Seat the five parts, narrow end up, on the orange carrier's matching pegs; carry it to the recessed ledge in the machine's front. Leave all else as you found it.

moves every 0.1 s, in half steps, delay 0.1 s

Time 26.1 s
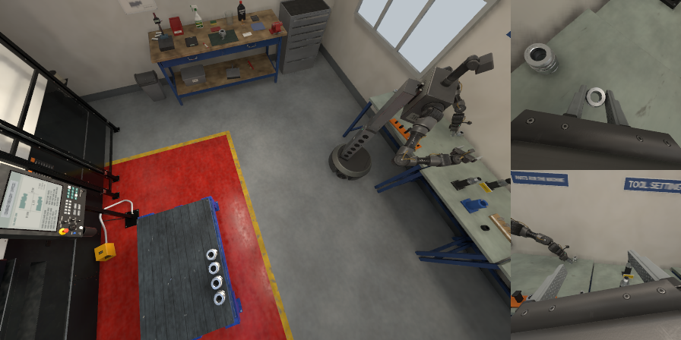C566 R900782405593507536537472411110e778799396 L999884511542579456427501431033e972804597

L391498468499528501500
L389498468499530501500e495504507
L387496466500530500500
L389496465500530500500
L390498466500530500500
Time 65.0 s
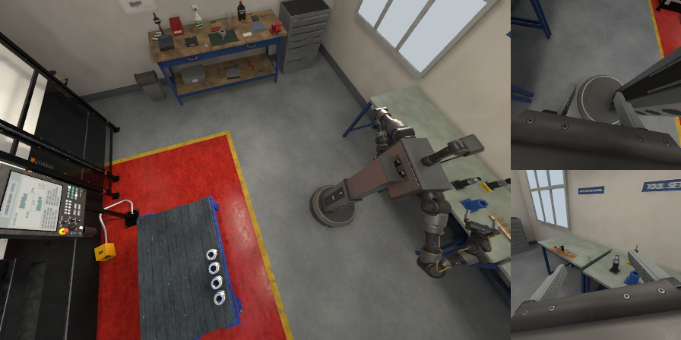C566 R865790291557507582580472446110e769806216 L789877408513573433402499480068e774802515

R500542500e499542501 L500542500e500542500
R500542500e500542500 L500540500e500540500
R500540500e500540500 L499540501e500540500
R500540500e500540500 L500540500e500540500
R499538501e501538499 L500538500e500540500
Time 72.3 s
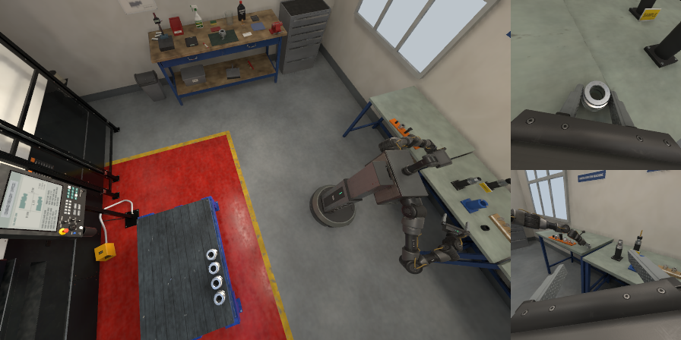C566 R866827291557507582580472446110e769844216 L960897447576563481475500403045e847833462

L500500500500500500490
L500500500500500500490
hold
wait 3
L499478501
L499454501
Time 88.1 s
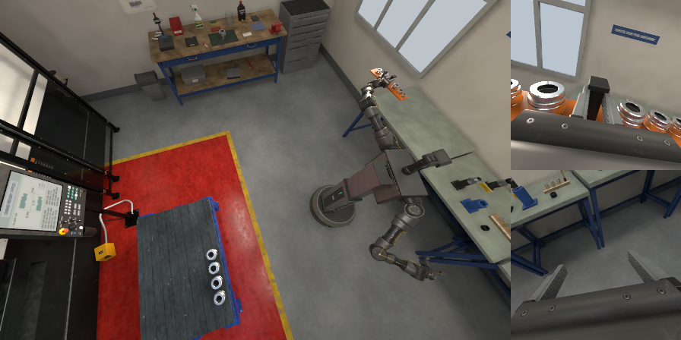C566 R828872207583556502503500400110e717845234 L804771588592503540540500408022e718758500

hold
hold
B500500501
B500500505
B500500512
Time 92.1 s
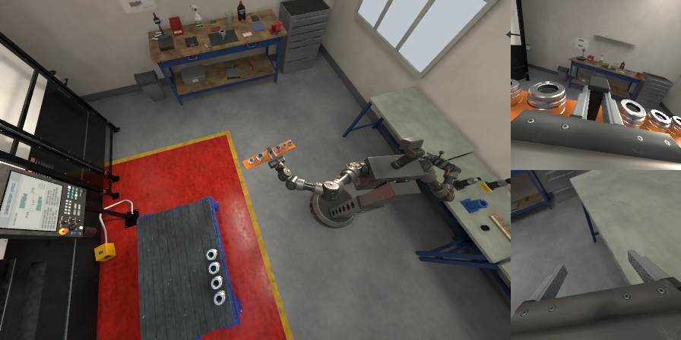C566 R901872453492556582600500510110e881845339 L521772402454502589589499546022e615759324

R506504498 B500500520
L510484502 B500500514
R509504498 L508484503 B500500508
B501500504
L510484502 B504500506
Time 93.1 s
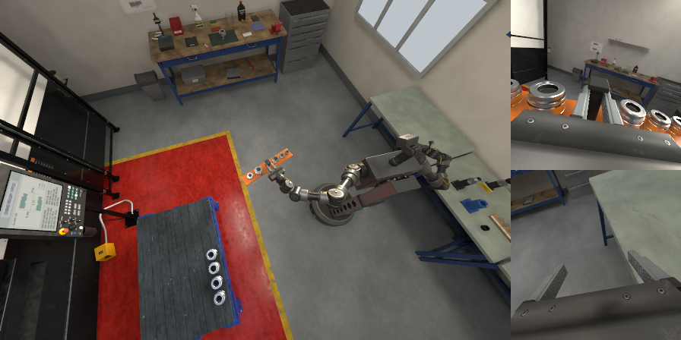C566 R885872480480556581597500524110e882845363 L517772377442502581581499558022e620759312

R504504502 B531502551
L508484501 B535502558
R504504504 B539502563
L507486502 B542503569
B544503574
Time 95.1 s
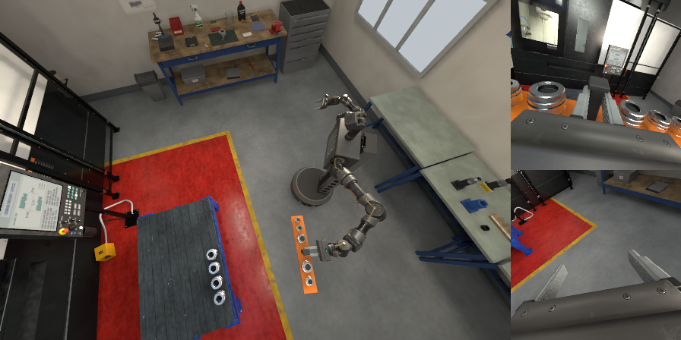C566 R656872607420556521526500597110e754845550 L571772234401502488488499599022e679759294

R505502506 L502484509 B518501530
B514501522
L504484510 B508501514
R505504506 L504484510 B504501508
L504484510
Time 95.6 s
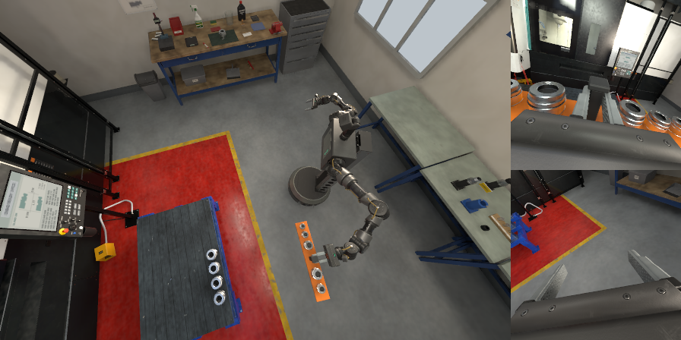C566 R637872606419556516519500598110e740845556 L578772228402502481481499598022e682759295

hold
hold
L504484507
hold
hold
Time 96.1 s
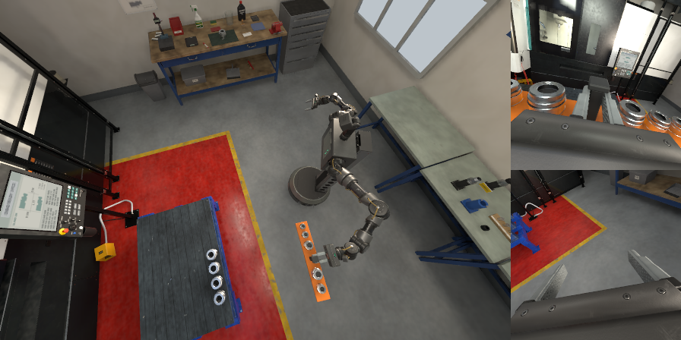C566 R637872606419556515518500598110e739845556 L579772228402502480480499598022e682759295

hold
hold
hold
L504486507 B502500498
B507500491
B512500483
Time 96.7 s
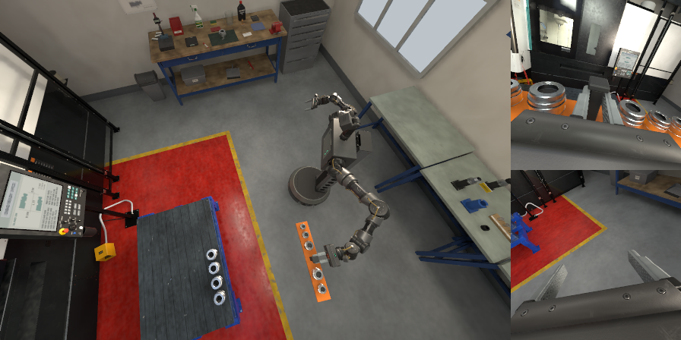C566 R637872606419556515518500598110e739845556 L579772227402502480480499598022e682759295

B511500482
B506500488
B505500496
B509500502
L517482504 B514500502
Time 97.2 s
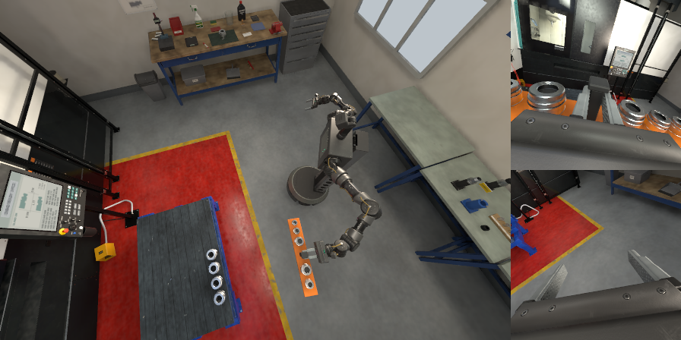C566 R638872608419556518522500598110e739845555 L565772233401502485485499599022e672759296

B518500499
B523500497
B528500495
B533499494
B536499493
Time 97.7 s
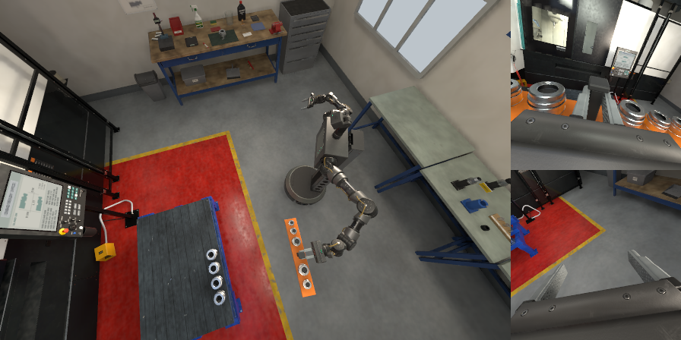C566 R625872610419556517520500598110e726845558 L559772233402502483483499598022e664759298

B540499495
B545499497
B548499497
B551499497
B555499498
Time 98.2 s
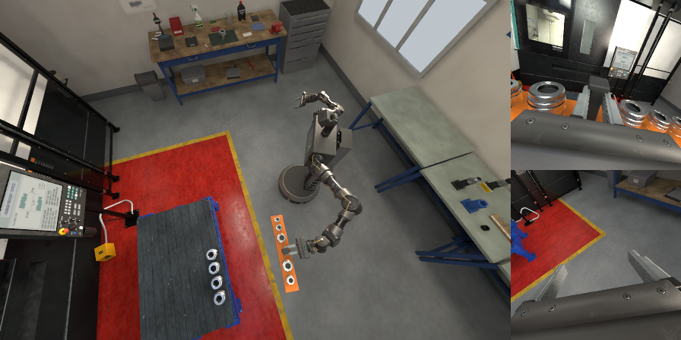C566 R604872615419556518521500598110e705845562 L535772239401502483483499599022e640759303

B559499499
B561499500
B565499500
B566499501
B567499501
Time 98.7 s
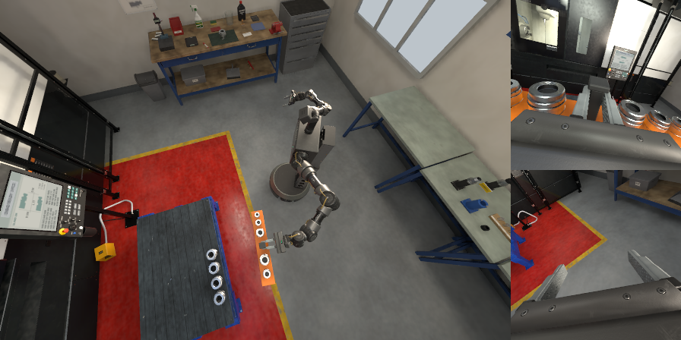C566 R573872622419556518522500598110e673845569 L502772247401502484484499599022e608759310

B569499502
B571499502
B573500503
B574500503
B574500501
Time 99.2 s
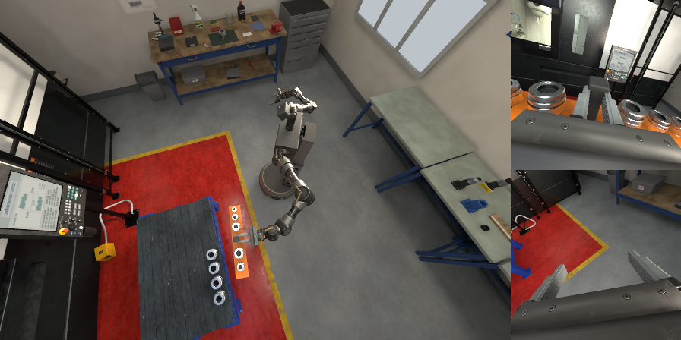C566 R535872631419556518522500598110e635845578 L464772255401502484484499599022e570759319

B575499500
B574500500
B573500502
B574500501
B573500500
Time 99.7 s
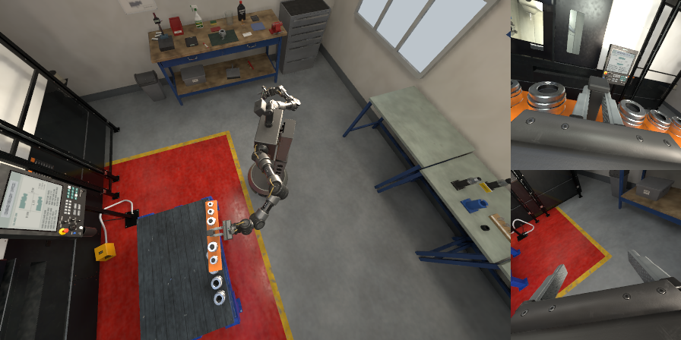C566 R494872640419556518521500598110e595845587 L425772264401502483483499599022e531759328

B571500500
B570500500
B568500500
B566500501
B562500501
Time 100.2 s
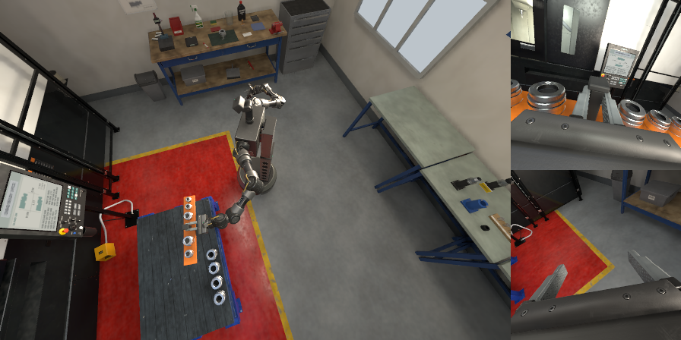C566 R456872648419556518521500598110e557845595 L386772272401502483483499599022e492759336

B560500500
B558500500
B555500500
B551500500
B547500500
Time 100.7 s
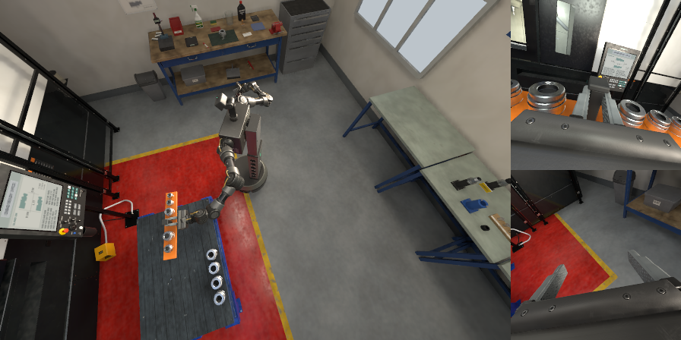C566 R424872655419556518521500598110e525845602 L355772279401502483483499599022e461759343

L507484507 B543500500
B540500500
B535500500
B530500500
B527500500
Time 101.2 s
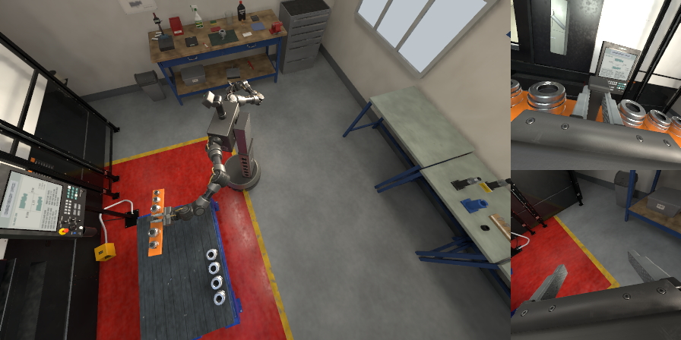C566 R402872660419556518521500598110e503845607 L332772284401502483483499599022e438759348

B522500500
B517500500
B512500500
B508500500
hold
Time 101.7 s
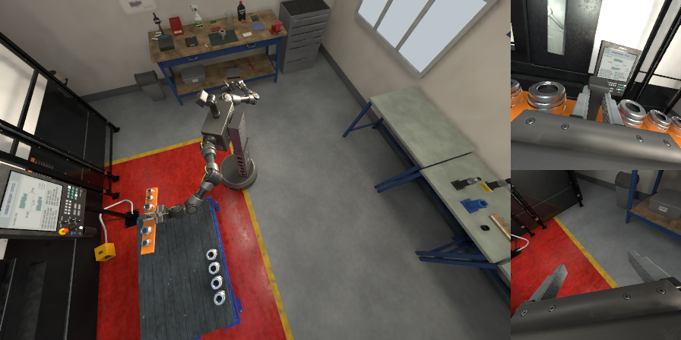C566 R391872663419556518521500598110e492845610 L321772286401502483483499599022e427759350

B505500503
B513500509
B523500516
B532500522
R493506507 L492488509 B541501529
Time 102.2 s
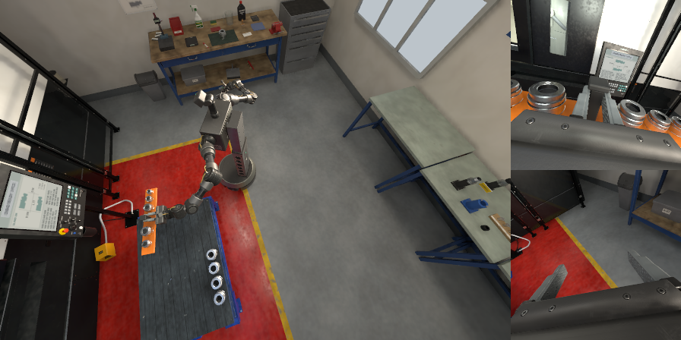C566 R381872663418556516519500598110e483845612 L322772285402502481481499598022e425759352

L498486507 B548501535
L507484505 B555502539
B559502541
B563502543
L499486508 B567503545
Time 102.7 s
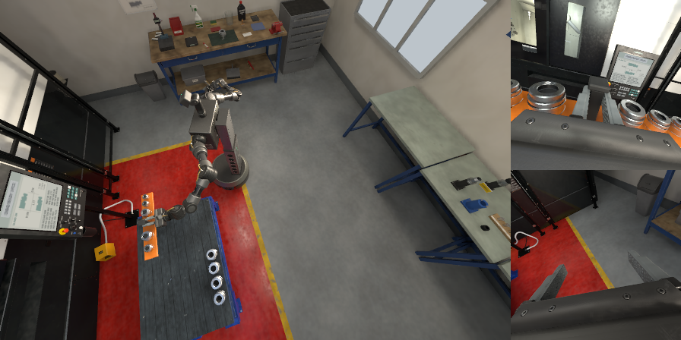C566 R331872659417556505506500600110e439845623 L323772276405502468468499595022e416759357

R498504504 B569503548
B568503546
B567503544
B565503543
B559502539
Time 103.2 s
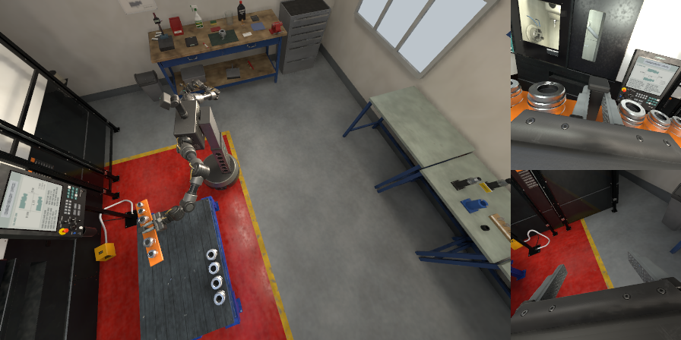C566 R266872644418556490488500599110e378845628 L325772266412502452452499588022e403759361

B554502535
B547502532
B540501527
R507502507 B532501521
L501484510 B522501515
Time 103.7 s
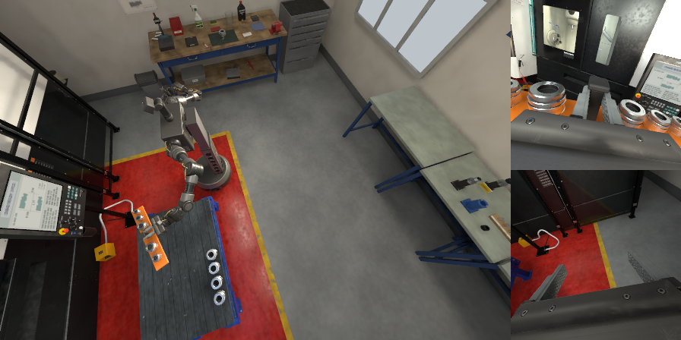C566 R216872624420556479474500597110e328845623 L328772258420502440440499580022e392759364

R505502509 L501482510 B512501508
B506500502
B508500502
B516500505
B526501508
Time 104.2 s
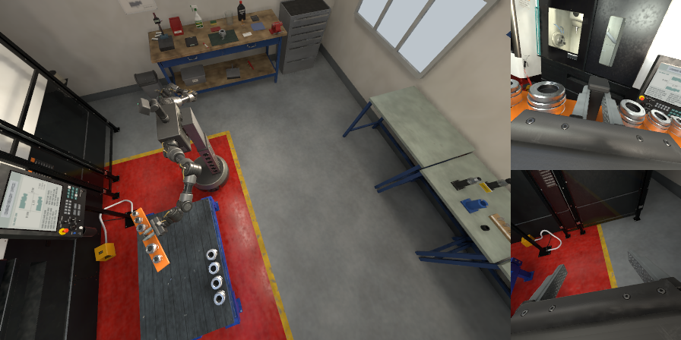C566 R209872620420556477472500596110e322845622 L328772256421502438438499579022e389759363

B535501510
B543501510
B551501511
B557501514
B562501516
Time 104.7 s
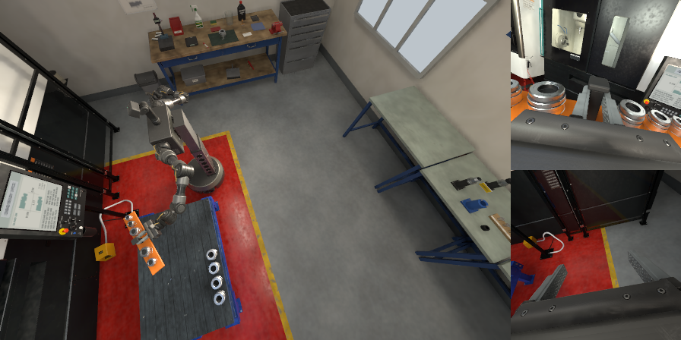C566 R183872609421556473468500595110e296845615 L318772251424502435435499576022e375759360

B566501518
B568501519
B568501520
B566501519
B565501518
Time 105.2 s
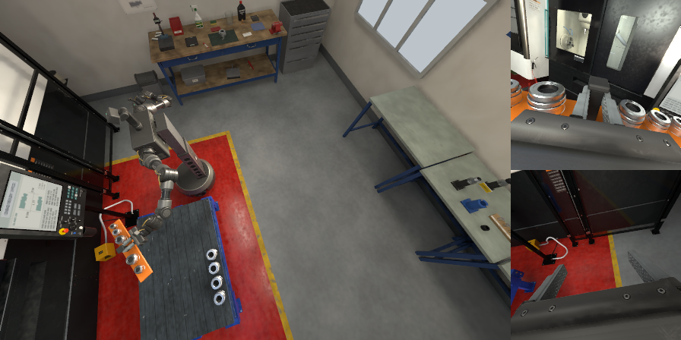C566 R141872587424556468461500592110e254845602 L300772239429502430430499571022e350759353

B561501517
B556501516
R500504506 B549501514
B541501511
B534501508
